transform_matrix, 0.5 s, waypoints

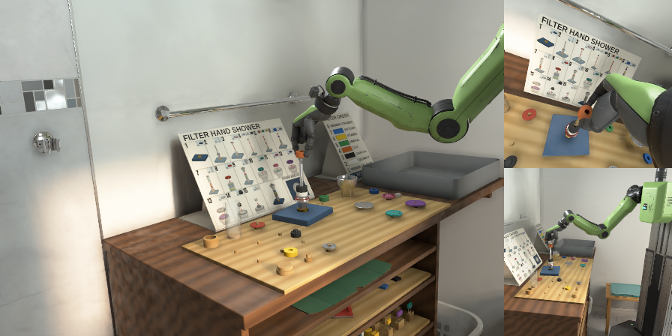R 622 -332 201, 15 14 -98, 68 -74 0, 15, tips 15 25 124, 15 65 125, 6 45 63, -10 43 56. Base. Camera 513 914 427, 19 -96 -21, -98 -19 -6
matrix: 0.722 0.675 0.153 0.622 0.661 -0.738 0.140 -0.332 0.208 0.000 -0.978 0.201; gripper: 0.015; thumb: 0.015 0.025 0.124; index: 0.015 0.065 0.125; middle: 0.006 0.045 0.063; ring: -0.010 0.043 0.056
base: 0.000 0.000 0.000

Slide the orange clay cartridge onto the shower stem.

matrix: 0.710 0.688 0.152 0.623 0.672 -0.726 0.144 -0.330 0.210 0.000 -0.978 0.175; gripper: 0.001; thumb: 0.016 0.040 0.120; index: 0.017 0.051 0.121
